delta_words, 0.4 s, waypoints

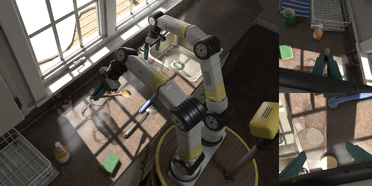R 151 1085 1183, 0 100 0, -62 0 -78, 110. L -145 930 698, -53 82 -21, -57 -16 80, 11. Camera 1294, 5 79 62, 100 -7 0

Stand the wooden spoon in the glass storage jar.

R right 0 L left 80 up 117 away 46 tipnear 9 cw 7 tipleft 16 close 11
